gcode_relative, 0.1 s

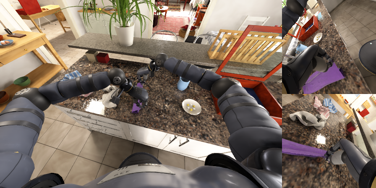R 606 -62 68, 0 1 -100, 49 87 1, 0, tips 14 38 126, 23 45 124, 7 49 126, -10 43 56, -22 42 51. L 401 -36 84, 0 -1 -100, 21 98 -1, 0, tips 16 -41 123, 17 -54 124, 6 -45 63, -10 -43 56, -22 -42 51. Base. Head -6 52. Camera 125 -8 546, 62 -6 -78, -10 -100 0

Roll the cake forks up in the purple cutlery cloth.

T1 G91 G1 X-0.4 Y-0.3 Z-0.1
T2 G91 G1 X0.4 Y-0.6 Z-0.4
